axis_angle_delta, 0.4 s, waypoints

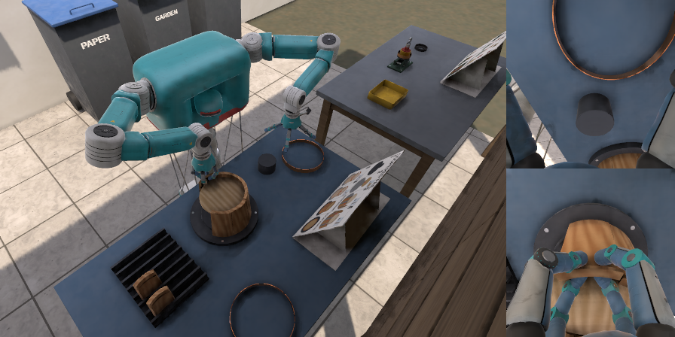R 315 -201 153, 0 0 -100, 69 72 0, 14, tips 0 -14 121, 15 0 121, 0 14 121, -14 0 121. L 354 217 126, 1 0 -100, 82 57 1, 126, tips 0 105 99, 104 0 100, 0 -104 100, -104 0 100. Base. Camera 972 -570 1067, -48 44 -76, 67 74 1

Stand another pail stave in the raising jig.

right position: 0.6 0.0 -0.3; rotation: -0.08 1.00 -0.02 2.3; gripper: 0.0; thumb: 0.1 1.7 -1.1; index: -2.9 -0.1 -2.1; middle: 0.2 -2.6 -1.8; ring: 2.7 -0.1 -1.9
left position: 0.0 0.0 0.0; thumb: 0.0 0.0 0.0; index: 0.1 0.0 -0.1; middle: 0.0 -0.2 -0.2; ring: -0.2 0.0 -0.2
base: 0.0 0.0 0.0
